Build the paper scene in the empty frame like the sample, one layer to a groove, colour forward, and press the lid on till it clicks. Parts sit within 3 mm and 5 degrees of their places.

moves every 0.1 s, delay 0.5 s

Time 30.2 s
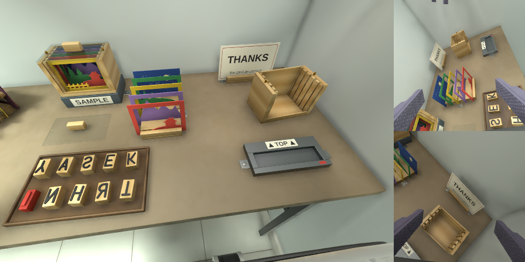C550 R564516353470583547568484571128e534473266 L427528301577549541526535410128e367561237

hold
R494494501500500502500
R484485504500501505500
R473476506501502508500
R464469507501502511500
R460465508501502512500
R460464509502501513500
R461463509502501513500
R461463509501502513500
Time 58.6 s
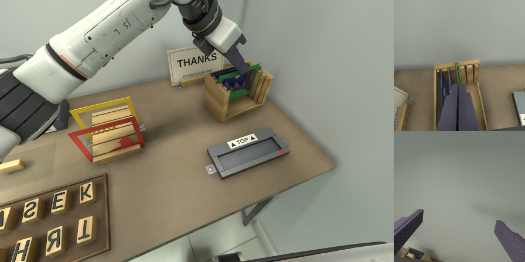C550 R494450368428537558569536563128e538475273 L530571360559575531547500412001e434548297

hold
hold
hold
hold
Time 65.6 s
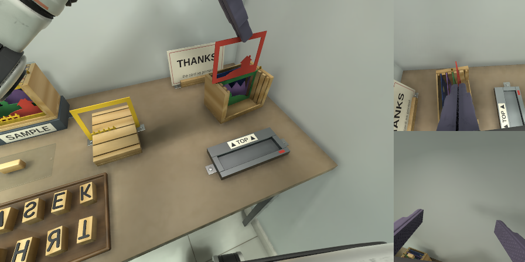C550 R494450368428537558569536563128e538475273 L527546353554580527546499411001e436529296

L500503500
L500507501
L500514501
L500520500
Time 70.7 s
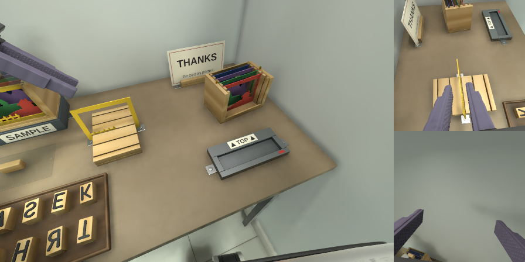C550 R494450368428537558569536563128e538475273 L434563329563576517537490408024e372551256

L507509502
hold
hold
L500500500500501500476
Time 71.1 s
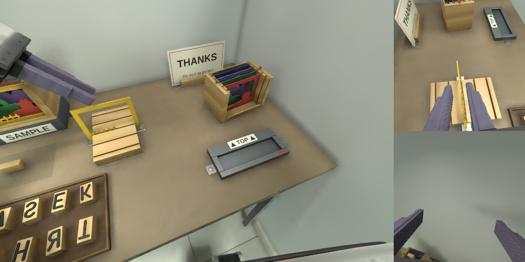C550 R494450368428537558569536563128e538475273 L441571331562576517537490408024e373554258

hold
L500500500500500500500
hold
hold
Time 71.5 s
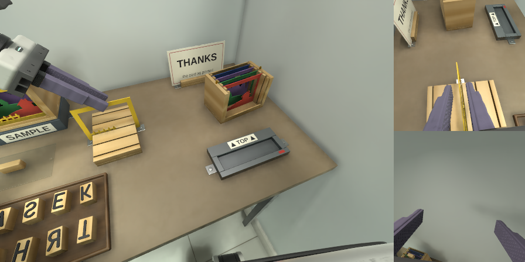C550 R494450368428537558569536563128e538475272 L444575331563576517537490408024e374556258

hold
L500497500
L499486502
L499472503
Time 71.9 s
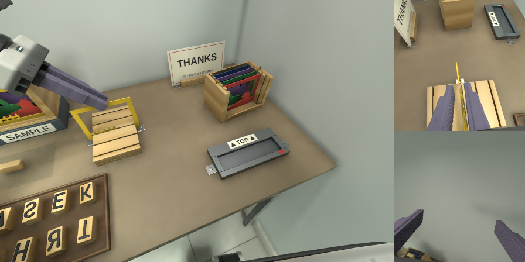C550 R494450368428537558569536563128e538475272 L444575331563576516536490407007e374556258

L501461504
L505454505
L515454507501499501500
L525459509
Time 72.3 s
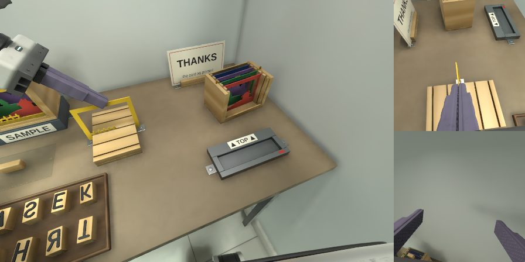C550 R494450368428537558569536563128e538475272 L444574331563576516537490407001e374556258

L536471510501499501500
L544483511501498500500
L549492510502498500500
L550498510502498500500
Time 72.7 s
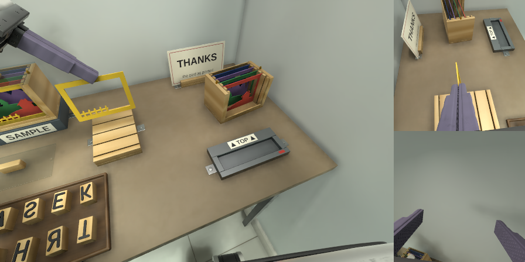C550 R494450368428537558569536563128e538475272 L446556334563576517537490407001e377550265

L551500510502498500500
L550501510502498500500
L550500510502498500500
L550500510502498500500
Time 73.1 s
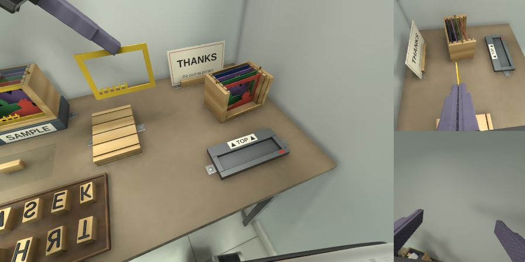C550 R494450368428537558569536563128e538475272 L462545338561577519539492408001e387541276

L550501510502498501500
L550500510
L550500509502498500500
L550500509502498500500
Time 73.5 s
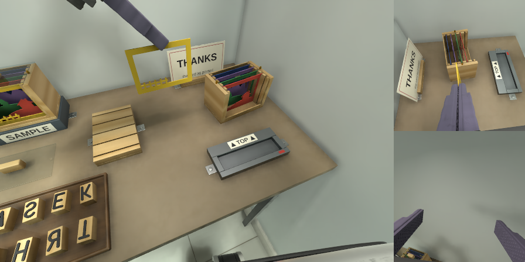C550 R494450368428537558569536563128e538475272 L485545342560577523541495409001e398539285

L550500510502498500500
L548500510502498500500
L539500508
L529500506501499500500
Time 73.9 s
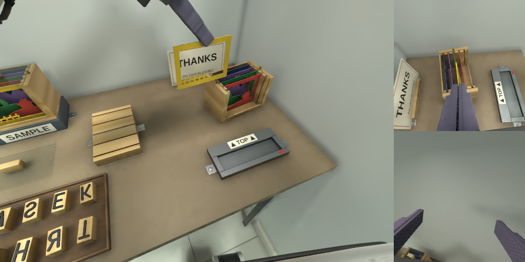C550 R494450368428537558569536563128e538475272 L507545347558577525544497410001e414534293

L515500503
hold
hold
hold
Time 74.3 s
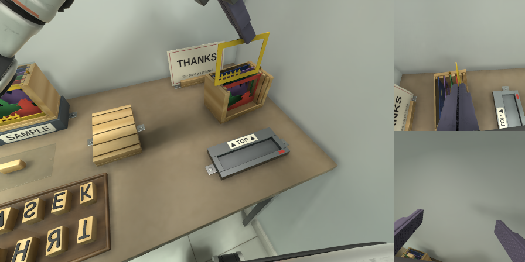C550 R494450368428537558569536563128e538475272 L529546351557577529546499411001e432530296

L499504500501500499500
L499509500
L499514500
L500519500
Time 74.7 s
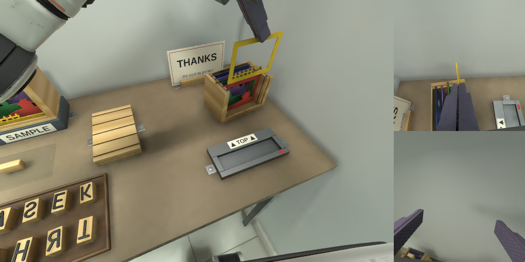C550 R494450368428537558569536563128e538475273 L535546352556577530547500412001e440528296

L500528501
L500536500
L500540500
L500539500e495525500
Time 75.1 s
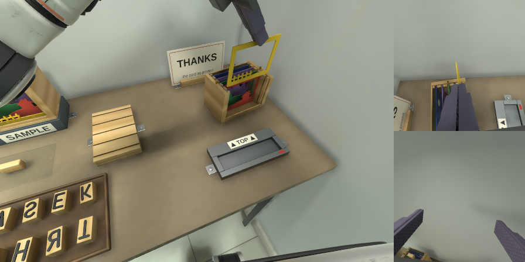C550 R494450368428537558569536563128e538475272 L534548352557576530547500412001e438530297

L499532500e495521499
L500522500e497514499
L500512500
L500506500500500500510
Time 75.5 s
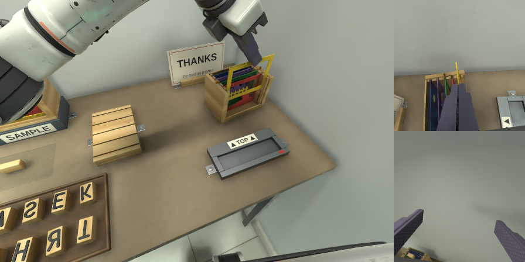C550 R494450368428537558569536563128e538475272 L534562352557576530547500412001e435537297

L500502500500499500508
hold
hold
hold
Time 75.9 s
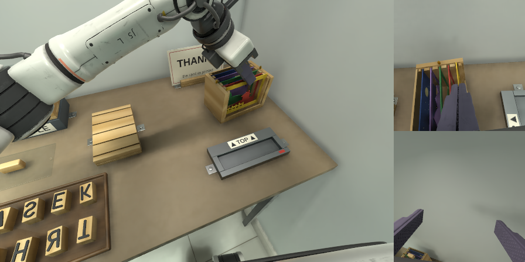C550 R494450368428537558569536563128e538475273 L534574352557576530547500412001e433545297

hold
hold
hold
hold
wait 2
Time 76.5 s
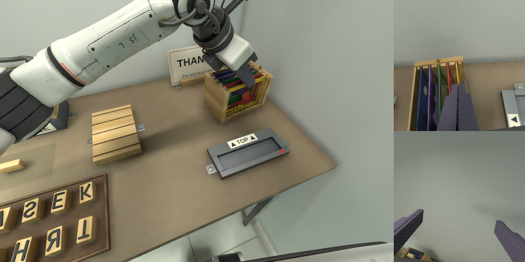C550 R494450368428537558569536563128e539475273 L534575352557576531547500412001e433546297

hold
L499486500
L495473498
L479474492500501501500
L462484487500501501535
L453495484500501500500
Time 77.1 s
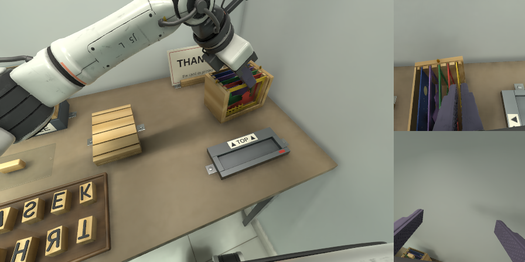C550 R494450368428537558569536563128e539475273 L534575352557576531547500412007e433546297

L451504482499502500500
L449508482499502501500
L449509482
L449508481499501501500
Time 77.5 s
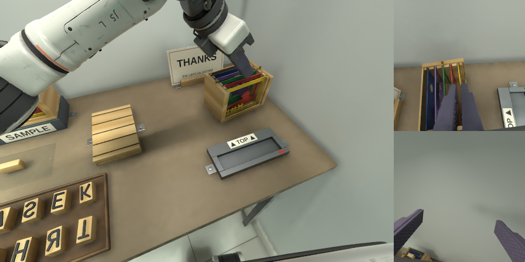C550 R494450368427537558569536563128e538475273 L530566350557577531547501412007e430542297

L449509481499502501500
L449508482499502501500
L449508482498502501500
L449509482
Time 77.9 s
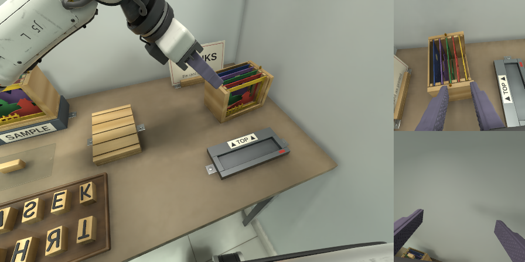C550 R494450368427537558569536563128e539475273 L506566342557577530545501411042e410545291

L449509482499501501500
L449508482499502502500
L450508482
L450508482499501501500
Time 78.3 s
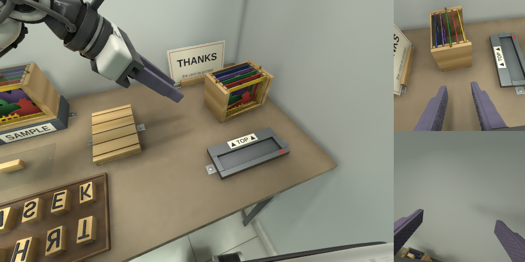C550 R494450368427537558569536563128e539475273 L484570334557577528544501410042e391550279

L450507482499501501500
L450507482499502501500
L449508482
L449508482499501501500
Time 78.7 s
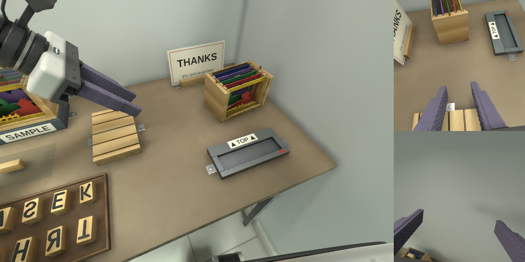C550 R494450368427537558569536563128e539475273 L461573326556578526542501409042e376552263

L450507482
L450507482500502501500
L449508482
L450508482499501501500
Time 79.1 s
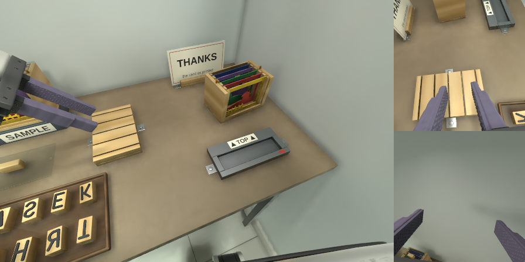C550 R494450368427537558569536563128e539475273 L439576318556579525540500408042e366551243

L450508482499501502500
L450508483499502502500
L451507483
L460506486
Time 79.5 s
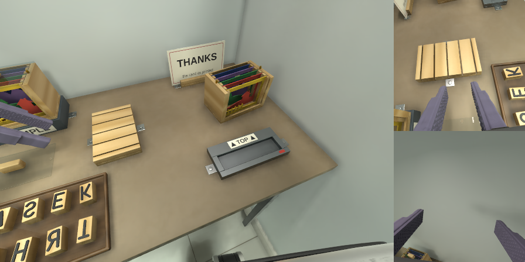C550 R494450368427537558569536563128e539475273 L416579310556579524538501408042e362545225

L471505490500501501500
L484503494
hold
hold
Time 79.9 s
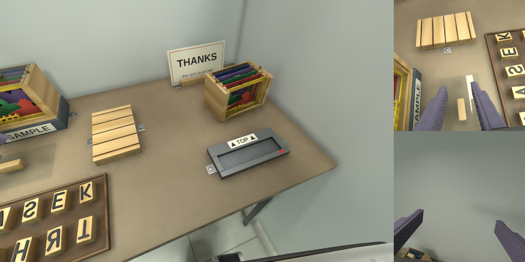C550 R494450368427537558569536563128e539475273 L394583302555580522537500407042e362538214

hold
hold
L506508503499500500500
L511517505
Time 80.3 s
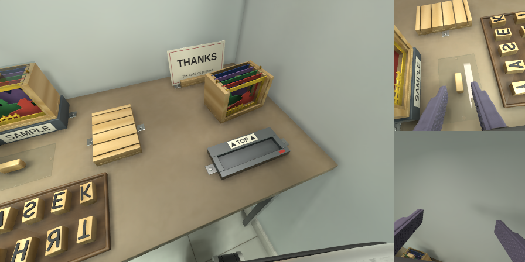C550 R494450368428537558569536563128e539475273 L383584298555581522536501407042e363536211

L514522507
L515522507500499500500
L515520506
L512517505
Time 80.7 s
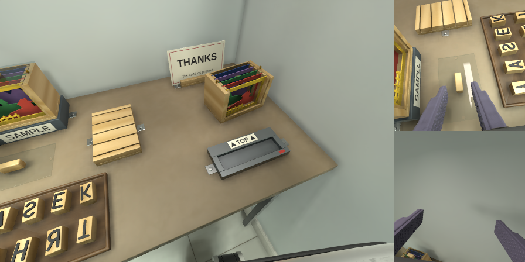C550 R494450368428537558569536563128e539475273 L383584299555581522536501407042e362536211

L506510503
hold
L500500500
L500500500500500500460
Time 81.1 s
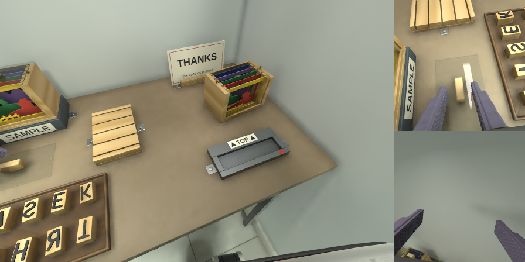C550 R494450368428537558569536563128e538475273 L390594301555581521536500407042e362538212

L500500500500500500460
L500500500500500500460
hold
L500500500500500500479
hold
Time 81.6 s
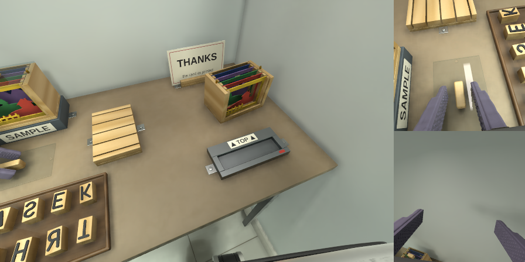C550 R494450368428537558569536563128e538475273 L392598302555581521536500407042e362539213

L500497500
L500486500
L503474502
L515468507
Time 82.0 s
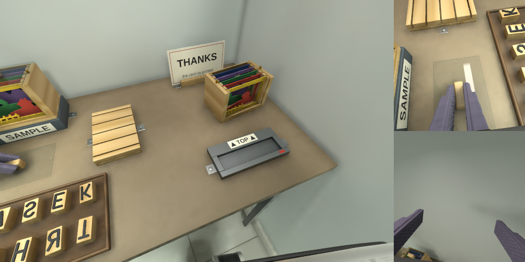C550 R494450368428537558569536563128e538475273 L392598302555581521536500407015e362539213

L529468512
L539474516500499500500
L544480518e500511526
L546483519500499499500e501510528
L546483519500499499500e504512534
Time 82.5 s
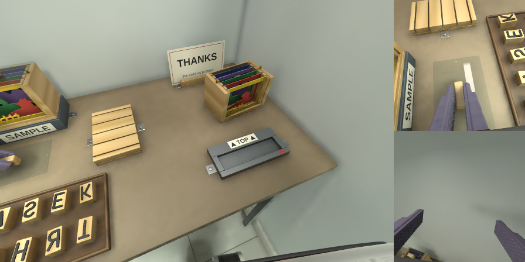C550 R494450368428537558569536563128e539475273 L393592303555581521537500407015e362539213

L545483519500499499500e506513536
L545484518500498499500e509509539
L545484518e512506541
L545483519501499500500e514503541
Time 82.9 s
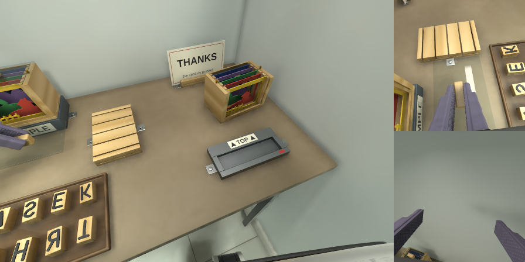C550 R494450368428537558569536563128e538475273 L408580309554582522537500407015e362544222

L546484519501499500500
L546487519
L546489520500499499500
L547492520500498499500
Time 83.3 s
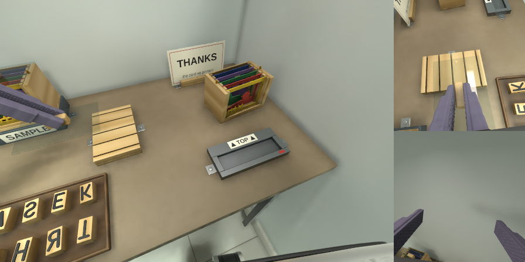C550 R494450368428537558569536563128e538475273 L428573317554581522539499408015e365548239

L548495519
L547498519501499500500
L547500520501498500500
L547500520
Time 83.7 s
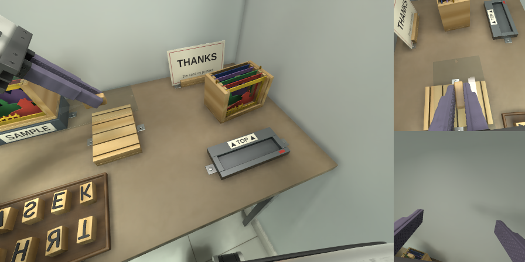C550 R494450368428537558569536563128e538475273 L449566326553581523540500409015e373549259

L547500520501499499500
L547501520501499499500
L547501520500498499500
L547501520
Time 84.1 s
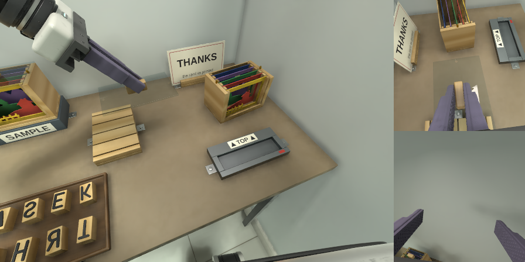C550 R494450368428537558569536563128e538475273 L470564335553581524542499409015e386547275

L548501520501499500500
L547501520501499500500
L547500520501498499500
L545501520
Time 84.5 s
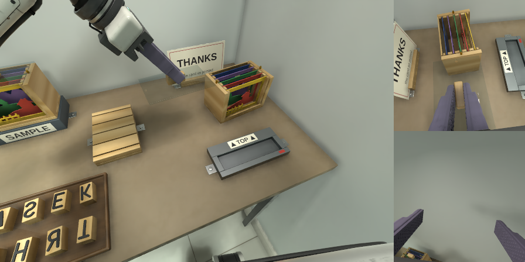C550 R494450368428537558569536563128e538475273 L491565343553581525544499410015e402545287

L537501517501499500500
L527500512501499500500
L514499506
L503500502
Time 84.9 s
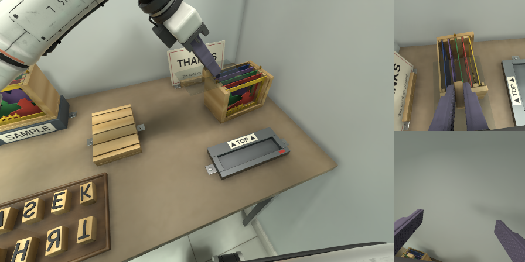C550 R494450368428537558569536563128e538475273 L510565351552581526545499411015e421541295

hold
hold
L500503501
L500506501
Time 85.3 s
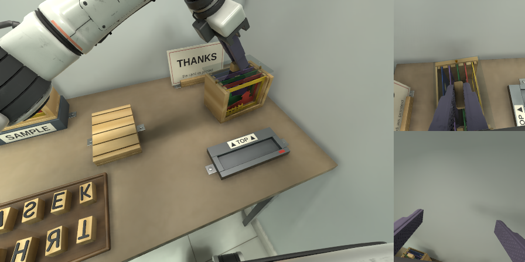C550 R494450368428537558569536563128e538475273 L529566359551581527547500412015e439537297

L500507500
L499506500
L499505500
L500505500
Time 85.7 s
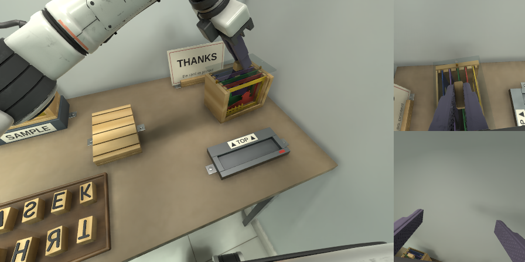C550 R494450368428537558569536563128e538475273 L530566359552581528547500412015e439537297

L500507500
L500508500
L500510500
L500513500
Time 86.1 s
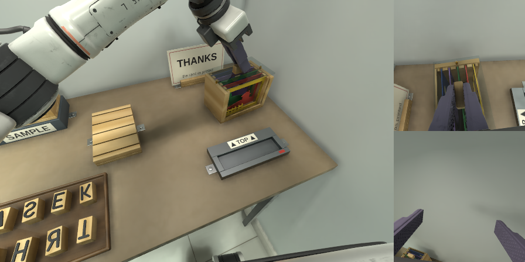C550 R494450368428537558569536563128e538475273 L530568360552581527547500412015e439538297

hold
hold
L499507500
L499502500499500500516
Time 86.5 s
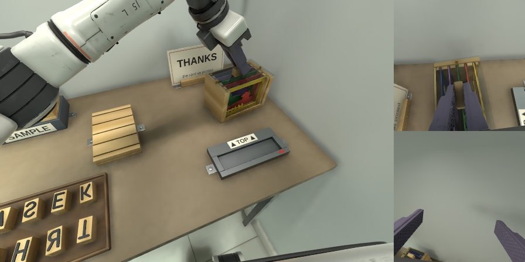C550 R494450368428537558569536563128e538475273 L530570360552581528547500412015e439540297

hold
L500501500
hold
hold
hold
